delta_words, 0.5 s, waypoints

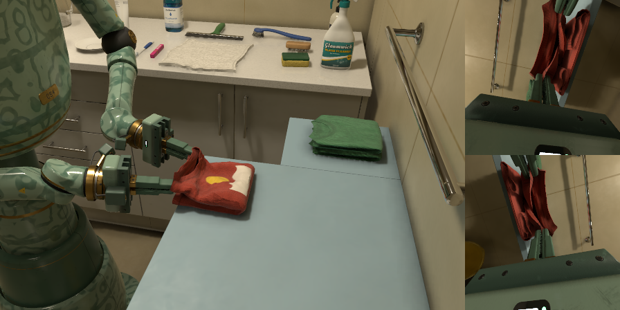R -127 494 622, 99 11 7, 11 -99 -2, 2. L -88 494 736, 89 10 -44, -11 99 0, 4. Base. Camera 539, 0 56 83, 100 0 0

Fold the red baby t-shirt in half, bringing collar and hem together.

R left 3 down 1 tipaway 0 close 2 L left 4 down 1 tipaway 0 close 4 B500500500
